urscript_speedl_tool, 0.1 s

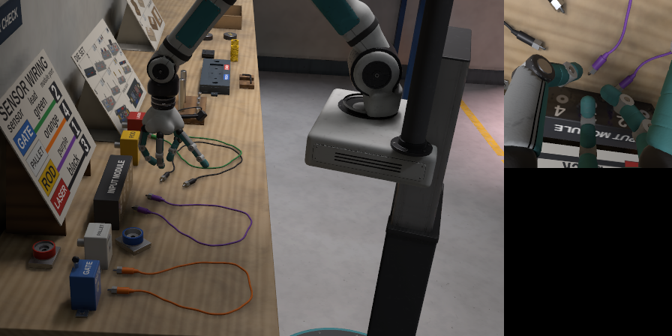R -176 792 1554, 0 100 0, -63 1 -78, 30, tips 0 -23 147, 113 -36 129, 13 18 146, -13 18 146, -113 -36 129. Base. Camera 902, 3 46 89, 100 -7 0

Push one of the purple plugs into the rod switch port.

speedl(in_tool([-0.008, 0.041, 0.045, 0.00, 0.00, 0.00]), a=5)
rq_move(207)
set_thumb([0.000, 0.000, 0.000])
set_index([0.000, 0.000, 0.000])
set_middle([0.000, 0.000, 0.000])
set_ring([0.000, 0.000, 0.000])
set_little([0.000, 0.000, 0.000])
set_base([0.000, 0.000, 0.00])
